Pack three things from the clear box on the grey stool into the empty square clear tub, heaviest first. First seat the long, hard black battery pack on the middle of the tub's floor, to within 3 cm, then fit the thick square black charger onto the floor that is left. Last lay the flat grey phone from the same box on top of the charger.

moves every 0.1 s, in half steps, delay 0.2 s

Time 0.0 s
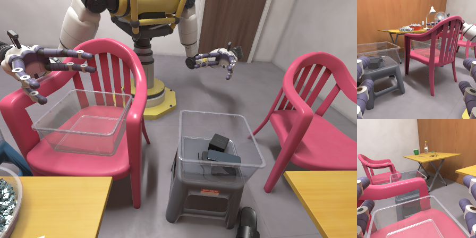C537 R404573402594507466466509407202t529383735i529616735m471616735r471384735e318623534 L562599525436507423423500564202t529617735i529383734m471383734r471617734e548642673

hold
R500496500 L500494500e508492508
R500484500e494484501 L500482500e522476522
R500470500e490470500 L500468500e530458530
R500458500500500500500e490460500 L500458500500500498500e530444530
R498450500e487454499 L502450501e529438528
R498442500e485452496 L502444501e529438526
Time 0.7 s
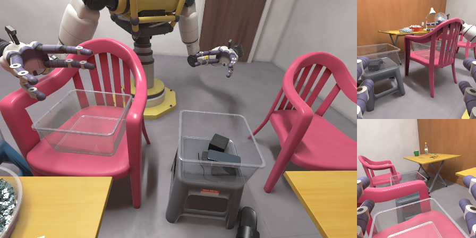C537 R404568402594506466466509406202t529383735i529616735m471616735r471384735e317620534 L562594525436507423423500564202t529617735i529383734m471383734r471617734e552637676

R500450500e487456497 L500452502e522444522
R502456500e494460499 L500456500e512448516
R500462500e497460503 L500462500e507450513
R500458500e497458503 L500458500e507448513
R500456500e494456501 L500456500e510446514
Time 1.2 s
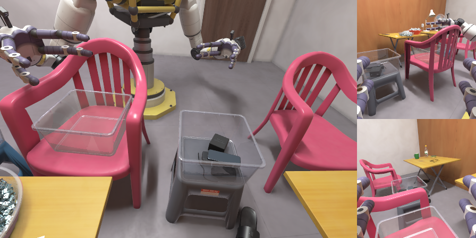C537 R404555402594507466466510407202t529383735i529616735m471616735r471384735e314608533 L562580525436507423423501564202t529617735i529383734m471383734r471617734e558622681

R500458500e494458501 L500458500e510446514
R500458500e494458501 L500458500e509448512
R500462500e494460501 L500462500e507450513
R500460500e494458501 L500462502e507450513
R498460500e494456501 L500462502e510446514
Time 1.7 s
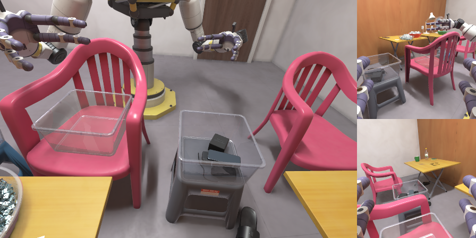C537 R404544402594507466466510406202t529383735i529616735m471616735r471384735e313597533 L562569525436507423423501564202t529617735i529383734m471383734r471617734e561607684

R500466500e497458505 L500468500e508448515
R500476500e499464506 L500478500500500502500e505456513
Re497480505 Le505474511
hold
hold
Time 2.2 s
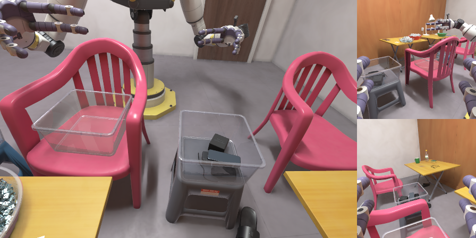C537 R404535403594507466466509406202t529383735i529616735m471616735r471384735e312586533 L562561525436507423423500564202t529617735i529383734m471383734r471617734e563594687

R500498500
hold
R502500500t500505500i500496500m500496500r500504500
R512498491501500504500t500512500i500488500m500488500r500512500
R526498481502498510500t500511500
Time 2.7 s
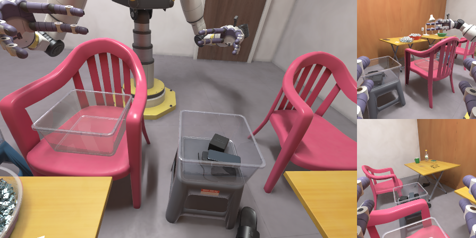C537 R404536402594507466466509407202t529384735i529616735m471616735r471384735e312586534 L562561525436507423423500564202t529617735i529383734m471383734r471617734e563593688

R546498470504498516500t500509500i500489500m500489500r500511500
R563500462503498522500t500506500i500489500m500489500r500511500
R579500460505496528500t500505500i500489500m500489500r500511500e467462389
R592502463506496532500t500506500i500489500m500489500r500511500e504480363
R599502468506498534500t500507500i500489500m500489500r500511500e529488357
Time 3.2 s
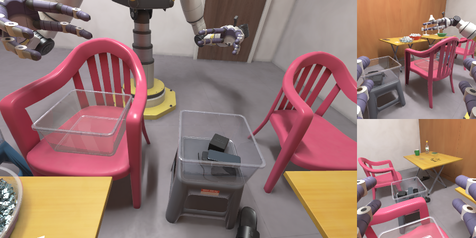C537 R415536395593519469467508406173t529399735i529598735m471598735r471402735e305580521 L562561525436506423423500564202t529617735i529383734m471383734r471617734e563593688

R601502476506498534500t500508500i500489500m500489500r500511500e513462357
R597502485506496532500t500508500i500489500m500489500r500511500e489430361
R595506493506496532500t500508500i500489500m500489500r500511500e484416364
R592506498505496530500t500509500i500489500m500489500r500511500
R588504505505496528500t500509500i500489500m500489500r500511500
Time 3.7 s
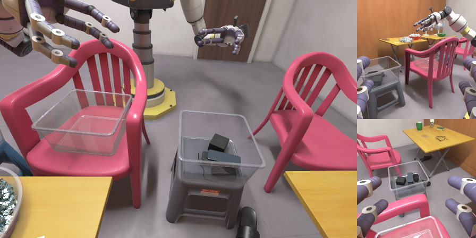C537 R441539389584547475469505405144t529411735i529581735m471581735r471419735e306570484 L562561525436506423423500564202t529617735i529383734m471383734r471617734e563593688

R584506508504496526500t500509500i500489500m500489500r500511500
R577506512503496522500t500509500i500488500m500488500r500512500
R564506511502496518500t500510500i500488500m500488500r500512500
R554506512501496514500t500510500i500488500m500488500r500512500
R550504513503496512500t500511500i500488500m500488500r500512500
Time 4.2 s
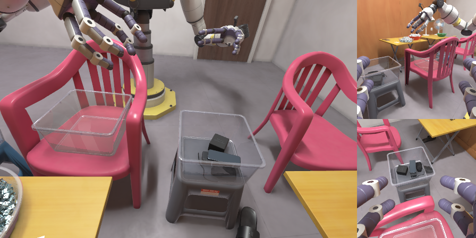C537 R463542391571568480471502404112t529426735i529564735m471563735r471437735e307543450 L562561525436506423423500564202t529617735i529383734m471383734r471617734e563593688

R544502512502496510500t500511500i500488500m500488500r500512500
R533502508502498508500t500512500i500494500m500494500r500506500
R531504507502498508500t500512500i500494500m500494500r500506500
R526502506503496505500t500513500e524478474
R513500503t500504499i500492499m500492499r500508499e512490489
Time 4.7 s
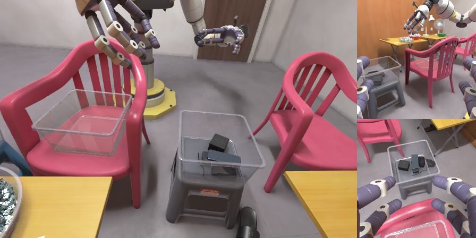C537 R474544393562576482472500404079t529444735i529548735m471548735r471452735e312522433 L562561525436506423423500564202t529617735i529383734m471383734r471617734e563593688

Rt500503500i500499500m500499500r500501500e500498500
R500502502500500498500t500503500
Ri500502500m500502500r500498500
hold
hold
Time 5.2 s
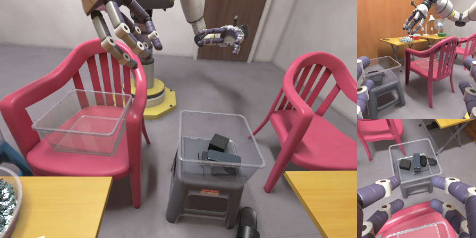C537 R476544394562577483473501404065t529454735i529544735m471544735r471456735e316519430 L562561525436507423423500564202t529617735i529383734m471383734r471617734e563593688

R501498498
R504498493496498499500
R509500486494496499500
R514500480491496498500
R517500475487496497500e505500497
R520498471483494496500e503500497
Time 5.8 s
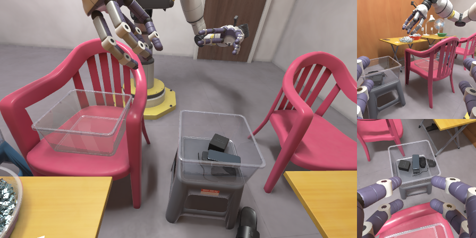C537 R477544393562576482475498403064t529455735i529545735m471545735r471455735e316519430 L562561525436507423423500564202t529617735i529383734m471383734r471617734e563593688

R522498464481492496500e507504496
R526498461479492497500e509508496
R531496458474490496500e511508495
R534494453470488495500e511506495
R537496448466488496500e513510495
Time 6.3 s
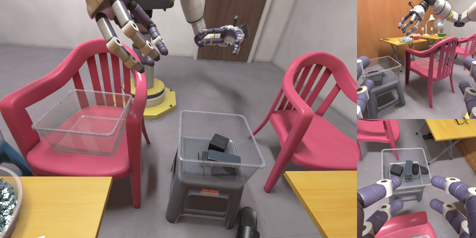C537 R483544384565572476481484403064t529455735i529545735m471545735r471455735e319520428 L562561525436507423423500564202t529617735i529383734m471383734r471617734e563593688

R539492447462488497500e515508494
R542490445458486498500e517512494
R545488446456484498500e519512493
R547488449452482499500e519512493
R551484448449480500500e523510492
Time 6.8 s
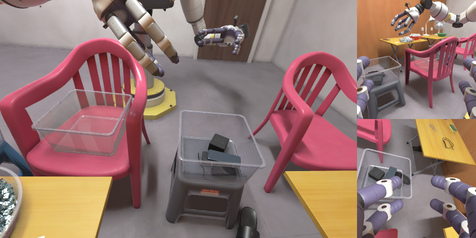C537 R494541370570561463493455411064t529455735i529545735m471545735r471455735e324523426 L562561525436507423423500564202t529617735i529383734m471383734r471617734e563593688

R556484451443480503500e526510490
R556482458442480506500e528510489
R560480467438478507500e530510489
R564478474434476508500e533512490
R568478482431476511500e534508488
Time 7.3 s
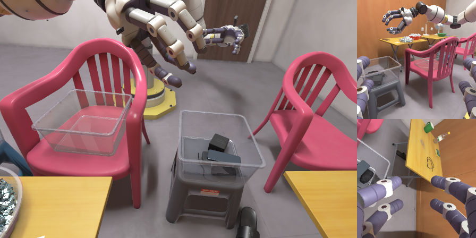C537 R508537356576544452510419442064t529455735i529545735m471545735r471455735e332525423 L562561525436507423423500564202t529617735i529383734m471383734r471617734e563593688

R570478491427474514500e538506487
R575482502426472516500e540506486
R578484514422470517500e542504486
R581488528418470518500e543500483
R582492540416470518500e545498483
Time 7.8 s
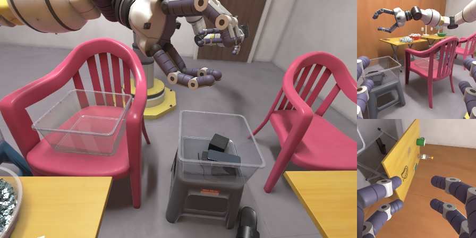C537 R527530352584522451529404506064t529455735i529545735m471545735r471455735e342526419 L562561525436506423423500564202t529617735i529383734m471383734r471617734e563593688

R580500551416468520500
R579508563414466521500
R575518572414466521500
R573528579411464522500
R565532583414464521500
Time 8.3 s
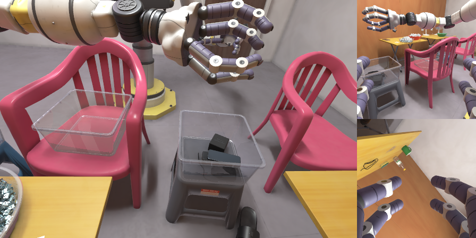C537 R549528363594505467531445578064t529455735i529545735m471545735r471455735e354525414 L562561525436506423423500564202t529617735i529383734m471383734r471617734e563593688

R556536585416466520500
R549538585420466517500
R543540582420464517500
R535542576422464517500
R527542570426466516500
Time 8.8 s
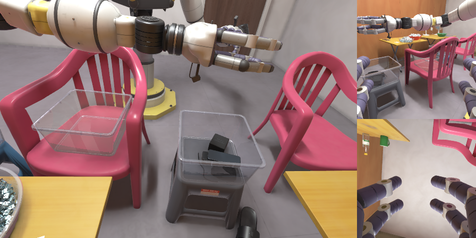C537 R566536386600506493505525597064t529455735i529545735m471545735r471455735e366521410 L562561525436506423423500564202t529617735i529383734m471383734r471617734e563593688

R520546559430468517500
R514544550432468516500
R510544543432468516500e538452487
R504548532434468516500e534452488
R499550521438470515500e532448488
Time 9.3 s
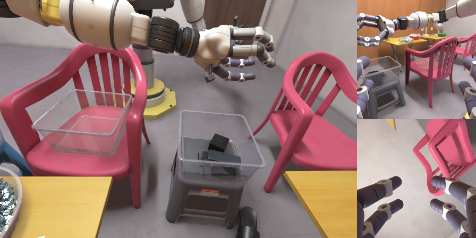C537 R573549405597522514474580555064t529455735i529545735m471545735r471455735e376511406 L562561525436506423423500564202t529617735i529383734m471383734r471617734e563593688

R495548514438470515500e533448490
R491546506440470517500e533450492
R486546493442472516500e531448492
R484544483444472516500e527448493
R482540476445472518500e523446494
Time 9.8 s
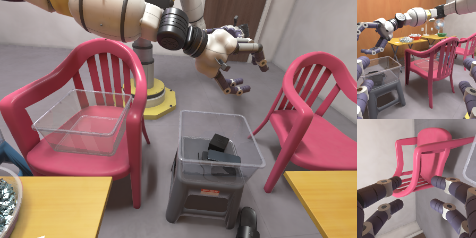C537 R572563411587544520457590491064t529455735i529545735m471545735r471455735e384500404 L562561525436506423423500564202t529617735i529383734m471383734r471617734e563593688

R480536470448474517500e526450496
R477532466453478518500e520452497
R476526459453478518500e522454499
R477524456455478517500e520456499
R479516454459480516500e518458500
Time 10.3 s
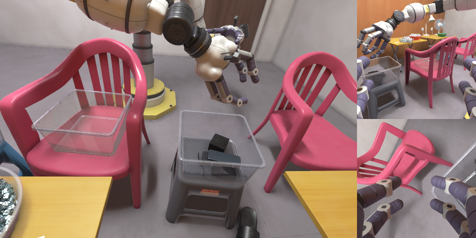C537 R566574404576563514456567440064t529455735i529545735m471545735r471455735e389489402 L562561525436506423423500564202t529617735i529383734m471383734r471617734e563593688

R477516454461482516500e516462500
R479508454464484515500e513464501
R481504455468488514500e511468502
R481506457470488513500e511472502
R482502461474490512500e509472502
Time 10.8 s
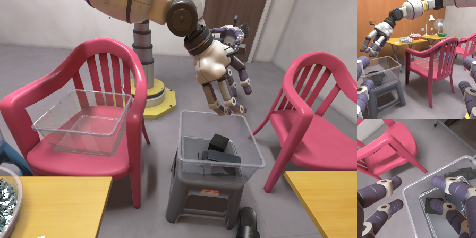C537 R560579391566575501464533413064t529455735i529545735m471545735r471455735e392480402 L562561525436506423423500564202t529617735i529383734m471383734r471617734e563593688

R483498465478490510500e511474502
R487498470482492509500
R490498476485494508500
R491500480487496507500
R494498485491498504500
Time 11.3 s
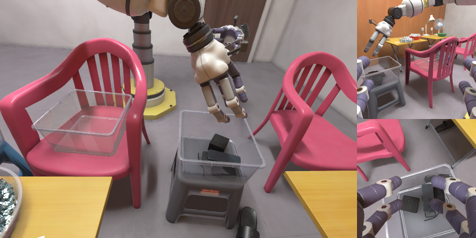C537 R555580380560580490472508404064t529455735i529545735m471545735r471455735e394474403 L562561525436507423423500564202t529617735i529383734m471383734r471617734e563593688

R497498488495498503500
hold
R500500500498500500500
hold
hold
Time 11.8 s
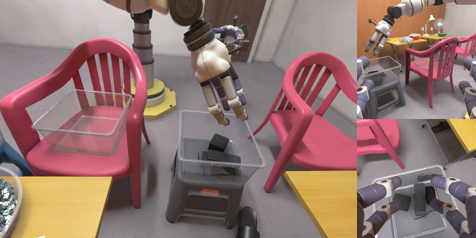C537 R553580376557581486475501403064t529455735i529545735m471545735r471455735e395472403 L562561525436507423423500564202t529617735i529383734m471383734r471617734e563593688

R500502498
R500514498500500502500
R500528498501500504500
R499546496503500503500
R497558495503500505500e523522501
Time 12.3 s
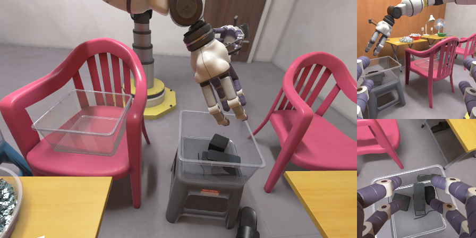C537 R553581376556581485475500403064t529455735i529545735m471545735r471455735e395472403 L562561525436507423423500564202t529617735i529383734m471383734r471617734e563593688

R497576495504500507500e533524502
R499582494502500508500
R494586493502500508500
R494582493502500508500
R496568493502502508500
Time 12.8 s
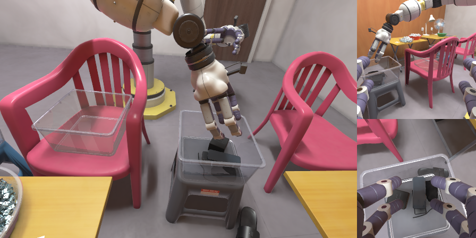C537 R552598375552585488475501403064t529455735i529545735m471545735r471455735e402479403 L562561525436507423423500564202t529617735i529383734m471383734r471617734e563593688

R497554497501502506500
R497540497499500504500
R497526497499500502500
hold
R500504500
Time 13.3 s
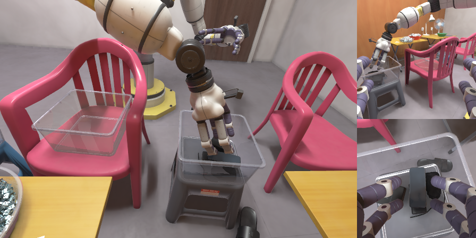C537 R551615374546588490475502403064t529455735i529545735m471545735r471455735e409488404 L562561525436507423423500564202t529617735i529383734m471383734r471617734e563593688

hold
hold
R492510502
R483518504
R473532507e487504497
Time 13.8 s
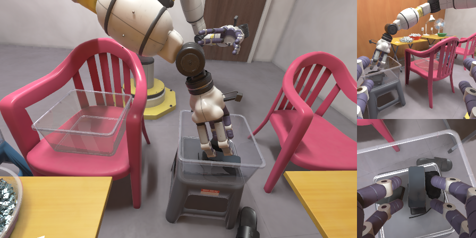C537 R551617373546588490475502403064t529455735i529545735m471545735r471455735e409489405 L562561525436507423423500564202t529617735i529383734m471383734r471617734e563593688

R469540509
R481550507
R494552499
R516536496
R527514493
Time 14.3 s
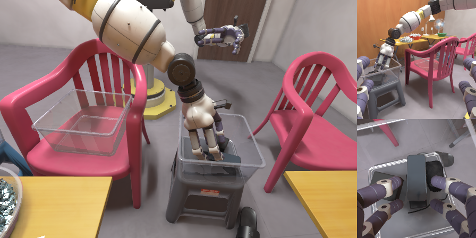C537 R545627375546588490475502403064t529455735i529545735m471545735r471455735e407492404 L562561525436507423423500564202t529617735i529383734m471383734r471617734e564593688

R527500493
R516500496
hold
R502500500r500499500
hold
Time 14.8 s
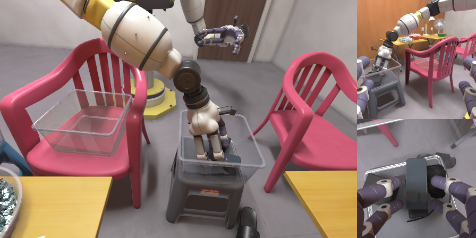C537 R550630374546588490475502403064t529455735i529545735m471545735r471456734e412496406 L562561525436507423423500564202t529617735i529383734m471383734r471617734e563593688

hold
Rt500506500i500495500m500495500r500506500
Rr500510500
Rt500506500i500495500m500495500r500505500
Rt500505500i500495500m500495500r500505500
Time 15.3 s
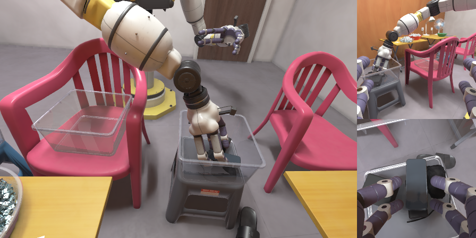C537 R550630374546588490475502403059t529458735i529542735m471543735r471458735e413496406 L562561525436507423423500564202t529617735i529383734m471383734r471617734e563593688

Ri500495500m500499500r500501500
Rt500502499i500497499m500497499r500504499
Rt500505498i500492497m500490497r500511497
Rt500509497i500487496m500483495r500517495
Rt500509497i500488496m500483495r500517495
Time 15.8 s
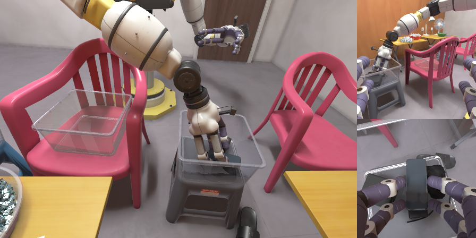C537 R550630374546588490475502403045t529465734i529536734m471539735r471463735e413496406 L562561525436507423423500564202t529617735i529383734m471383734r471617734e563593688

Rt500505498i500493498m500484496
Rt500493503i500509504m500496501r500501501
Rr500502501
Rt500493503m500495501
Rm500494500
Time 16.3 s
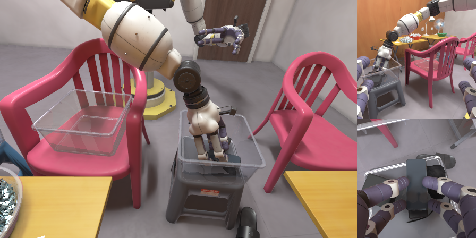C537 R550630374546588490475502403034t529470733i529529733m471538735r471463735e413496406 L562561525436507423423500564202t529617735i529383734m471383734r471617734e563593688

R498502500m500494499r500505499
R492502502500500502500i500501500m500493498
R484502504r500506498
R474502504501500504500m500493498r500507498
R466502504501500506500m500493498r500508498
R464500503504500507500m500492498r500508498
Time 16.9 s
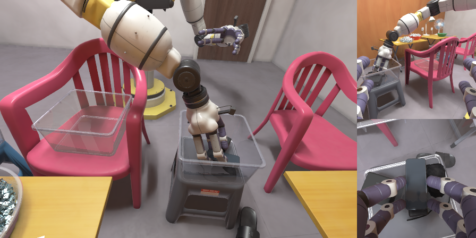C537 R549630374545589490475501403043t529466735i529534735m471537736r471462736e412495405 L562561525436506423423500564202t529617735i529383734m471383734r471617734e563593688

R466500504503498505500m500492497r500509498
R474500504501498504500m500491497
R482500502501500504500r500510497
R492500502r500511497
Rm500490497
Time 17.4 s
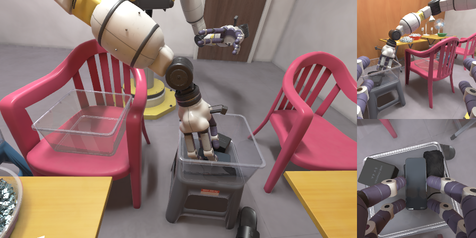C537 R540630375541591491475501403044t529466735i529535735m471537735r471462735e406493404 L562561525436506423423500564202t529617735i529383734m471383734r471617734e563593688

Rr500511497
Rm500489497r500512497
Rm500509500r500491500
hold
Rm500509500
Rm500506500r500494500
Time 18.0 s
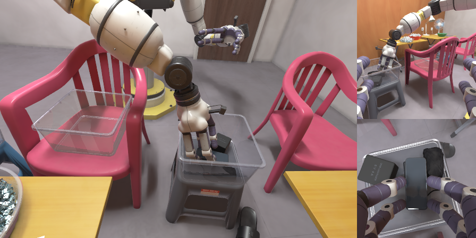C537 R538630375540591491475502403044t529466735i529535735m471538735r471462735e406493404 L562561525436507423423500564202t529617735i529383734m471383734r471617734e563593688

Rm500502500r500498500
hold
Rm500499500r500501500
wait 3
R510500498e509498502
R519500495500500498500e519500504
R531500492499500496500
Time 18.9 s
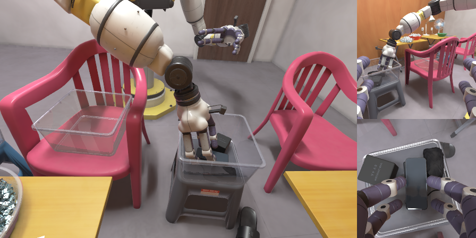C537 R539630375540591491475502403044t529466735i529535735m471547735r471453735e406493404 L562561525436507423423500564202t529617735i529383734m471383734r471617734e563593688

R536500489498498492500
R539502491498498492500
R535500490497500495500
R527498493497500495500
R515498494
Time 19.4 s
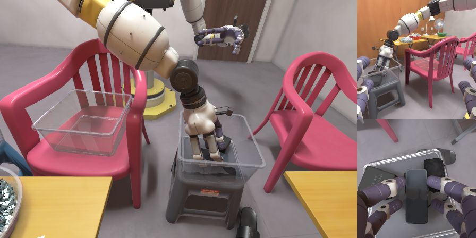C537 R547631373544590492476502403044t529466735i529535735m471547735r471453735e411496405 L562561525436507423423500564202t529617735i529383734m471383734r471617734e563593688

R506500499
hold
hold
hold
Rm500488500r500512500
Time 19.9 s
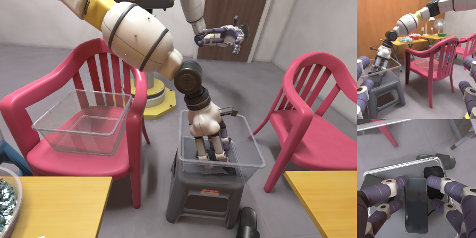C537 R551630372546588491476502403044t529466735i529535735m471547735r471453735e413497406 L562561525436507423423500564202t529617735i529383734m471383734r471617734e563593688

Rt500504498i500494498m500493498r500507498
Rt500499500i500501500m500496500r500505500
Rt500502500i500498500m500497499r500503499
Rt500505499i500493498m500489498r500511498
R502498500t500512496i500484495m500482495r500518495
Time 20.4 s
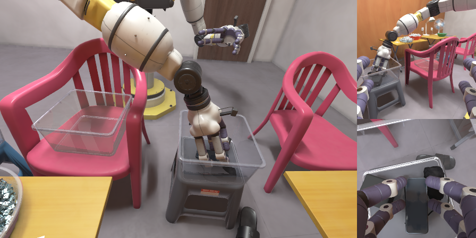C537 R551630372546588490476502403041t529467734i529533734m471540734r471460734e413497406 L562561525436507423423500564202t529617735i529383734m471383734r471617734e563593688

R502492500t500497501i500504501m500496501r500504501
R500484500
R500468500m500496500r500504500
R500452500t500497500i500504501m500495499r500506499
R500436500m500494499
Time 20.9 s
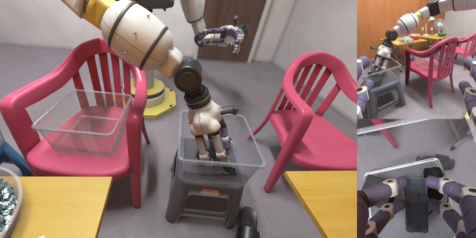C537 R551628372546588490476501403040t529467735i529533734m471538736r471462736e413496406 L562561525436507423423500564202t529617735i529383734m471383734r471617734e563593688

R500428500m500493499r500507498e484456494
R500438500m500493498r500507498e486464495
R500454500m500492498r500508498e493472498
R500476500m500492497r500508497e496488499
Rm500491497r500509497e500494500
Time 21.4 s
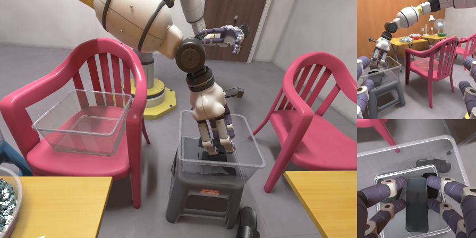C537 R551612372546588490476501403044t529465734i529534735m471538736r471462736e409487404 L562561525436506423423500564202t529617735i529383734m471383734r471617734e563593688

hold
Rm500490497r500510497
hold
R500486500m500489497
R500462500r500511497
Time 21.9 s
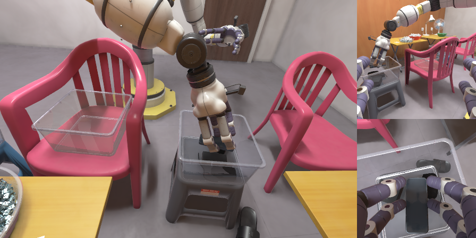C537 R551610372546588490476502403044t529465734i529534735m471537735r471463735e408485404 L562561525436506423423500564202t529617735i529383734m471383734r471617734e563593688

R500432500m500488497
R500416500r500512497
R496408501500502502500m500487496
R490400502502504501500e471448499
R472398503502512500500r500513496e463436499
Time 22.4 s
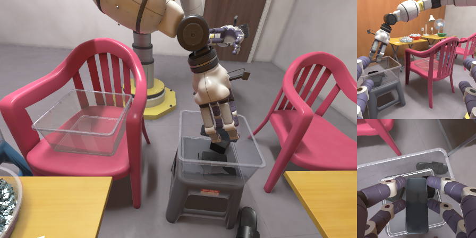C537 R551596372546588490476501403044t529465734i529534735m471537735r471463735e405480404 L562561525436506423423500564202t529617735i529383734m471383734r471617734e563593688

R454404505500520502500m500486496r500514496e446438499
R439420511500526502500e439444502 Le500496502
R427446514502532501500e437456503
R421472513502536501500m500485496r500515496e441466504
R420484511502536501500
